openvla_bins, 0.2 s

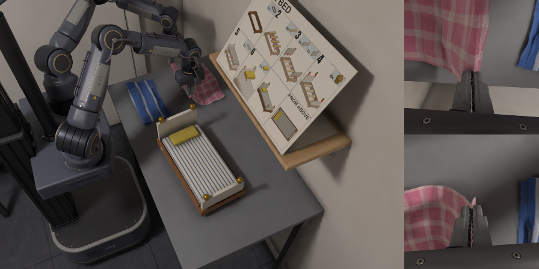R -52 -177 1568, -4 60 80, -91 31 -28, 3. L -137 -332 1683, -4 60 80, -91 31 -27, 2. Base. Camera 2019, 1 -59 -81

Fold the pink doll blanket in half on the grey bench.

121 118 109 127 125 130 9 121 117 109 126 125 131 7 128 128 128
